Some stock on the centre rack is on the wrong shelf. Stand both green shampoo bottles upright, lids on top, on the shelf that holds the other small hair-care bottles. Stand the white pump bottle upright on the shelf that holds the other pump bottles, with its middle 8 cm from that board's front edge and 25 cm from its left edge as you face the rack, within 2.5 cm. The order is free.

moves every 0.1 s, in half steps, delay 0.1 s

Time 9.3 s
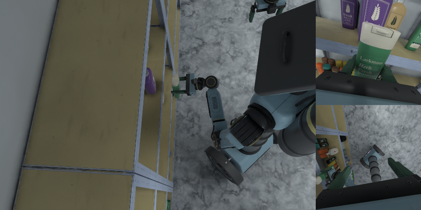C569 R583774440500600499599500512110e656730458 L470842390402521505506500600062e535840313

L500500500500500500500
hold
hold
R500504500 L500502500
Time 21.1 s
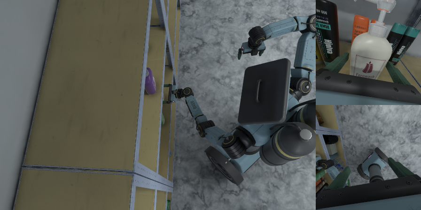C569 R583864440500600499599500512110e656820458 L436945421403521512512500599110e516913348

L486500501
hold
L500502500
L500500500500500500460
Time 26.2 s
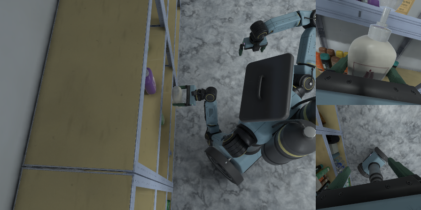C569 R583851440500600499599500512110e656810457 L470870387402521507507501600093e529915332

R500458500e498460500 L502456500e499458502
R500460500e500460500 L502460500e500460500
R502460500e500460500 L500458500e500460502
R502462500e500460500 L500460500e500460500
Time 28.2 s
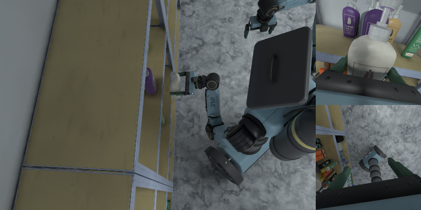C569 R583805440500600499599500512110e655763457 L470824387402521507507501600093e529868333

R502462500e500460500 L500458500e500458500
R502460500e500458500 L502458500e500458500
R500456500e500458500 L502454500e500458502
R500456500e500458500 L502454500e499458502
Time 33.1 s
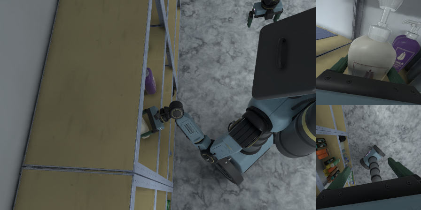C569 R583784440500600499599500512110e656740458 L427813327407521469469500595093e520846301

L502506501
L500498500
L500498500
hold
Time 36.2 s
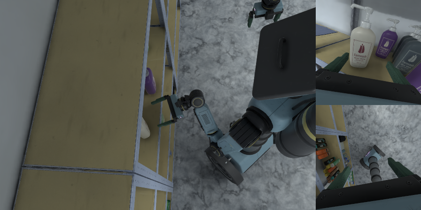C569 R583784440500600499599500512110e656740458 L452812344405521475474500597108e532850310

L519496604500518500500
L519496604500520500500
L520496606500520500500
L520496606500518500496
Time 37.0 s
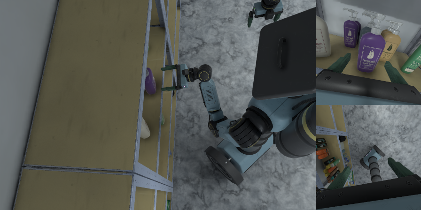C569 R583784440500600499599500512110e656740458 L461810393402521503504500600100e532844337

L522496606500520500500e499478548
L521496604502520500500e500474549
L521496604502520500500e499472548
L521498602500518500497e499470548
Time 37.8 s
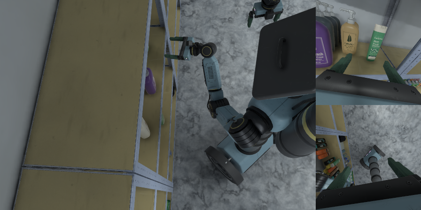C569 R583784440500600499599500512110e656740458 L470809436406521528529500596093e532832356

L504500516
hold
L500500500
hold
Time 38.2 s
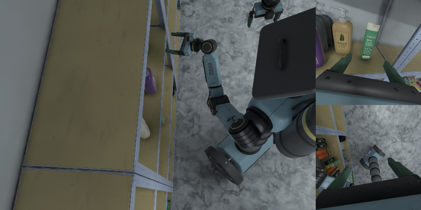C569 R583784440500600499599500512110e656740458 L470809440407521531532500595093e532832357

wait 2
L489502505
L473502509
L450504516500498500500
L433508522500496498500
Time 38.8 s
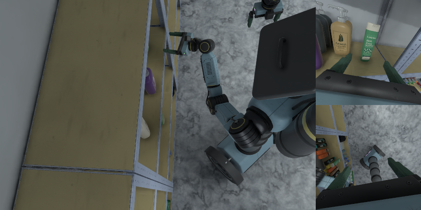C569 R583784440500600499599500512110e656740458 L464809441407521530531500595093e529830359

L425508529500496498500
L421508530500496500500e454456523
L422508525502496500500e454454522
L425506522e460454522
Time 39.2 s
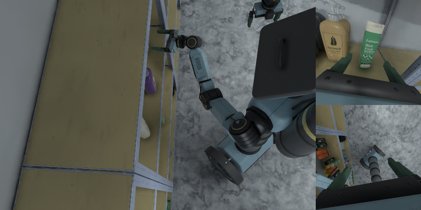C569 R583784440500600499599500512110e656740458 L447811447406521527527500596093e520820364

L433502520500498500500e464454521
L437500519
L446500515
L456500513
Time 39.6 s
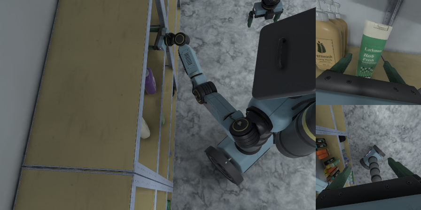C569 R583784440500600499599500512110e656740458 L433811451406521526526500596093e513810368

L465500510
L473500509
L484500504
hold
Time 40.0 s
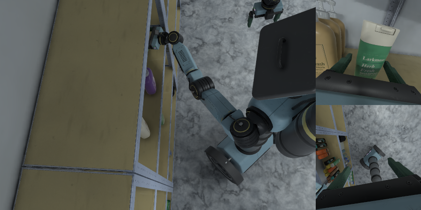C569 R583784440500600499599500512110e656740458 L428812453406521526527500596093e510804370

hold
L500500500500500500460
L500500502500500500460
L500500502500500500460
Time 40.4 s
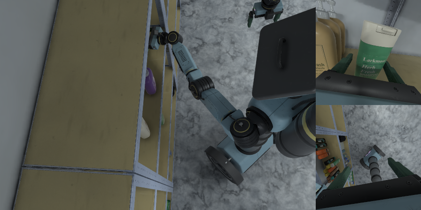C569 R583784440500600499599500512110e656740458 L427811453406521526527500596074e510803371

L500500500500500500460
L500500500500500500460
L500500500500500500490
L500500500500500500490
L500500500500500500490
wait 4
L502488500
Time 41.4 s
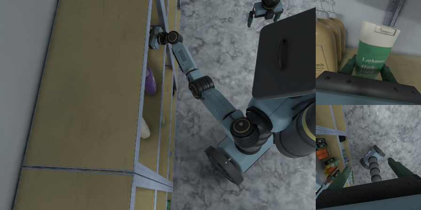C569 R583784440500600499599500512110e656740458 L427811453406521526527500596062e510803371

L506476499
L529466493
L557468482
L583480476e535566475
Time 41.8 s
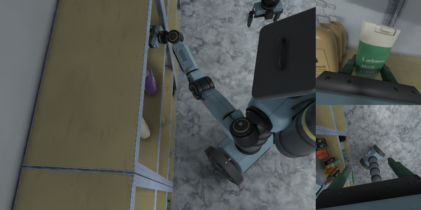C569 R583784440500600499599500512110e656740458 L432807452406522526527500596062e513809369

L596490473e541566474
L600498472500500500500e550560476
L600500472e554552479
L602498469e541544476
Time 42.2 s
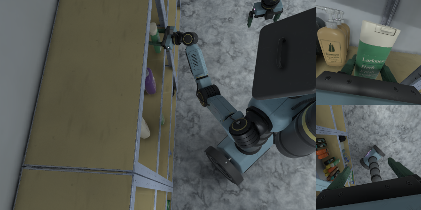C569 R583784440500600499599500512110e656740458 L449805447406522527527500596062e520820365

L599502466e528540471
L586520454e530546462
L566540443500498502500e533554449
L537558431500496502500e524556437
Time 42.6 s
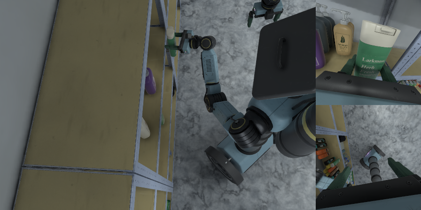C569 R583784440500600499599500512110e656740458 L470807439406522527527500596062e528830358

L509568428500494500500e514552429
L495574427500494500500e513548425
L492576426500494500500e520544423
L494576425500494500500e518538420
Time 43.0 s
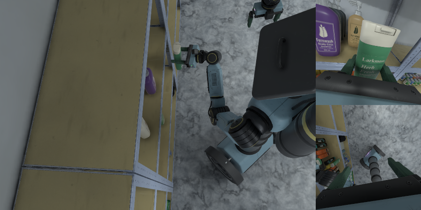C569 R583784440500600499599500512110e656740458 L474823422405521523524499597062e534844339

L494574425500494500500
L492576426
L490576426500496500500
L492574426500494500500e504514423
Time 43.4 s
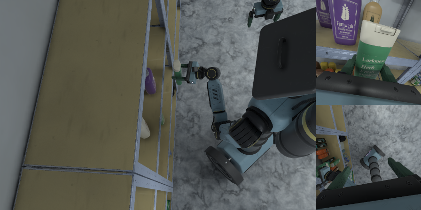C569 R583784440500600499599500512110e656740458 L473840405404521520521499598062e537849321

L493574428498494500500e502510425
L493574428498494500500e505506429
L492576426500494500500e506502431
L492576426500494500500e504498433
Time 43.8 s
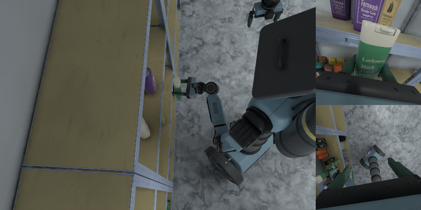C569 R583784440500600499599500512110e656740458 L471857389404521516517500599062e538851305

L492576426500494500500
L493574428500496498500
L495574427500496498500
L494574425500494500500
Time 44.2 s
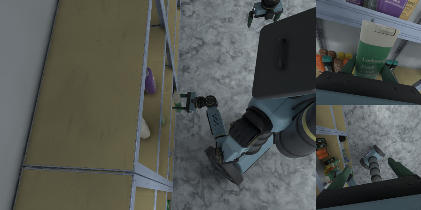C569 R583784440500600499599500512110e656740458 L470873373403521513514500599062e539850293

L492574426498494500500e496492460
L493574428498494500500e493492465
L493574428
L494568432500496500500
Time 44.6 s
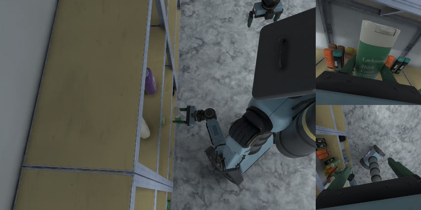C569 R583784440500600499599500512110e656740458 L469888359403521510510500599062e538848286

L495560437500496498500
L498544457500496498500
L498528474
L499512488500498500500
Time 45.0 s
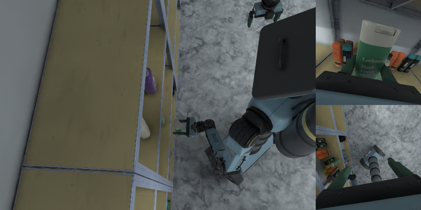C569 R583784440500600499599500512110e656740458 L467902346403521507508500600062e539847283

hold
hold
hold
R500508500e500508500 L500506500e496506499
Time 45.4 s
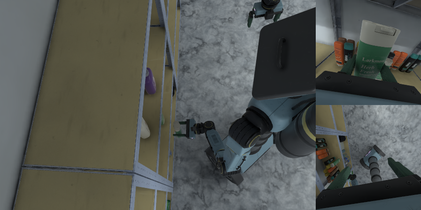C569 R583784440500600499599500512110e656740458 L467903345402521507507500600062e539847283

R500522500e500520500 L500520500e496520499
R500536500e500536500 L500534500e498534499
R500546500e500544502 L500546502e499542502
R502552500e500546502 L500552502e499544506
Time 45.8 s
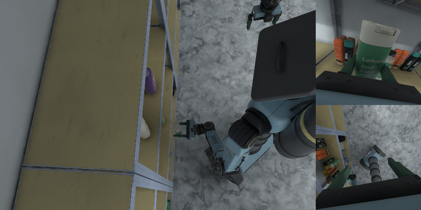C569 R583790440500600499599500512110e655745458 L467908345403521507507500600062e538852283

R502546501e502544500 L500546502e500542502
R500542502e500542500 L500542500e501542498
R500542500e500542500 L500542500e501542498
R500542500e500542500 L502540500e501542498
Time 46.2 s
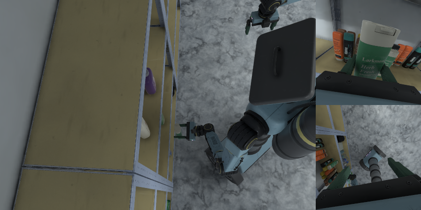C569 R583802440500600499599500512110e656757458 L467920345403521507507500600062e538864284

R500542500e500542500 L500540500e500542498
R500542500e500544500 L500540500e500542498
R500542500e500542500 L500540500e500542498
R500534500e500540500 L500534500e501540494
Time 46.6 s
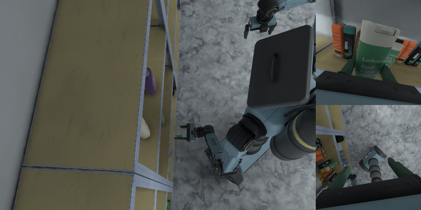C569 R583811440500600499599500512110e656766458 L467930345402521507507500600062e538873284

R502522500e500530498 L500522500e502532491
hold
hold
hold
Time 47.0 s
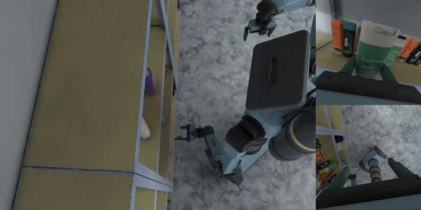C569 R583814440500600499599500512110e656770458 L467932345402521507507500600062e538877283

hold
L502500500
L498500500
L490500500
L474502502
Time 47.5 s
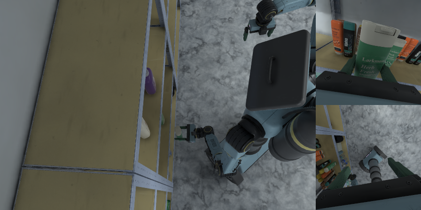C569 R583814440500600499599500512110e656770458 L467932345403521507507500600062e538877283

L451506504
L432508506
L417510508
L413512507
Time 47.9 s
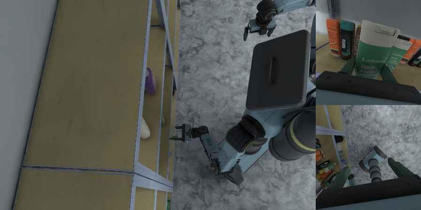C569 R583814440500600499599500512110e656770458 L457934345402521507507500600062e533877286

R500500500 L417514508
L427514505
L448516504
L466518502
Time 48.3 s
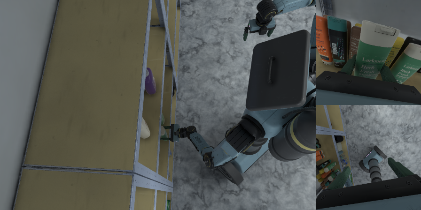C569 R583814440500600499599500512110e656770458 L437937347402521507507500600062e522877298

L480518503
L486514501
L494508501
hold
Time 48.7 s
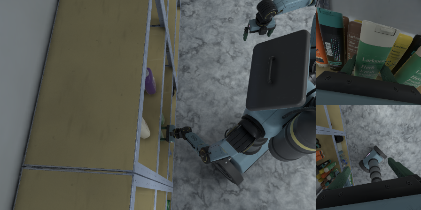C569 R583814440500600499599500512110e656770458 L433941347402521507507500600062e519876303

hold
hold
L500500500
L500502500
L500506502
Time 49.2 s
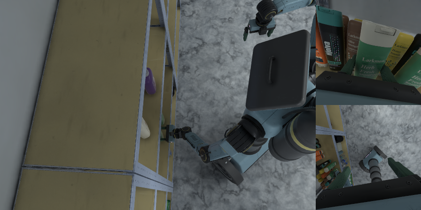C569 R583814440500600499599500512110e656770458 L433941347403521507507500600062e519876303

L500506500
L500506500
L502508500
L502498500
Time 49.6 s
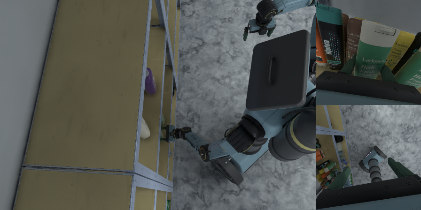C569 R583814440500600499599500512110e656770458 L433943347402521507507500600062e519876305

hold
hold
hold
hold
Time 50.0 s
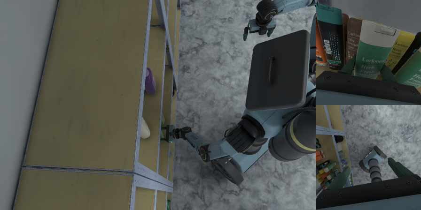C569 R583814440500600499599500512110e656770458 L433942347403521507507500600062e519876304

hold
L500500500500500502528
hold
hold
hold
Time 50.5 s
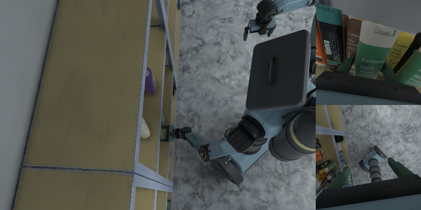C569 R583814440500600499599500512110e656770458 L433942347402520507507500600082e519876305

hold
hold
L512500499
L528498497
L552498496
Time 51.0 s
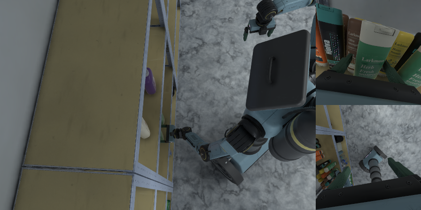C569 R583814440500600499599500512110e656770458 L435942347402521507507500600090e521877302

L573496495
L589494493
L595490493500500500500
L591488492
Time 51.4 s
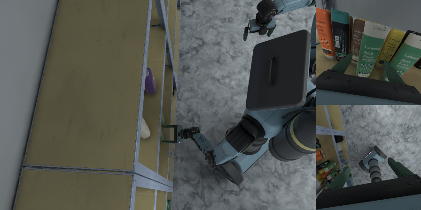C569 R583814440500600499599500512110e656770458 L452941346402521507507500600090e532879293

L581488493e541500465
L559490496
L534492498
L516496498
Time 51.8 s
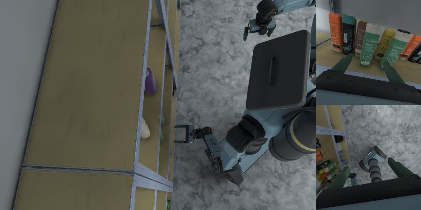C569 R583814440500600499599500512110e656770458 L467939345402521507507500600090e539879287

hold
hold
hold
hold
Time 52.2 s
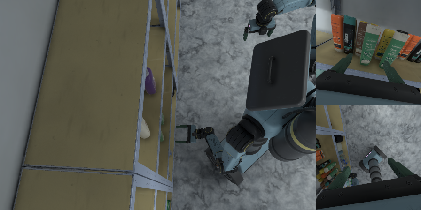C569 R583814440500600499599500512110e656770458 L468938345402521507507500600090e540879287

hold
hold
hold
hold
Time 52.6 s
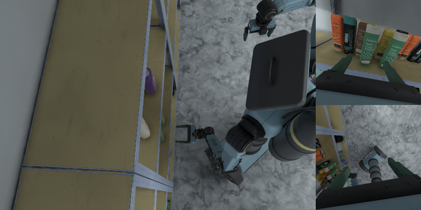C569 R583814440500600499599500512110e656770458 L468938345402521507507500600090e540879287

hold
hold
hold
hold
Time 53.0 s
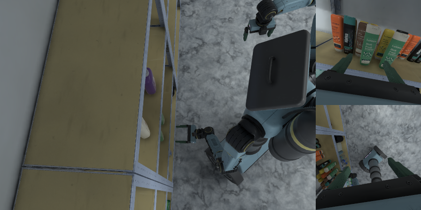C569 R583814440500600499599500512110e656770458 L468938345402521507507500600090e540879287

done
